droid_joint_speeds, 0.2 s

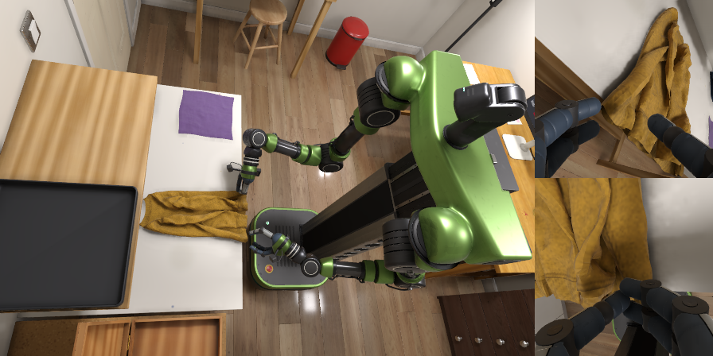R joints 3 -8 116 60 -98 101, 419 -98 861, 8 32 -95, 1 -95 -32, 0, tips 0 -3 144, 12 5 146, -12 5 146. L joints -8 -42 117 114 -35 36, 368 102 852, 77 -27 -57, 29 -65 70, 42, tips 0 30 146, 12 -29 146, -12 -29 147. Torso joints 616. Base. Camera 629 365 2041, -24 -40 -89, -97 3 25

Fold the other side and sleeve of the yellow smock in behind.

[0.00, 0.07, -0.08, -0.01, -0.04, 0.06, 1.00, 0.000, 0.000, 0.000, 0.000, 0.000, 0.000, 0.000, 0.000, 0.000, -0.20, -0.02, -0.13, 0.55, 0.13, -0.55, 0.67, 0.000, 0.000, 0.000, 0.000, 0.000, 0.000, 0.000, 0.000, 0.000, 0.000, 0.000, 0.000, 0.00]
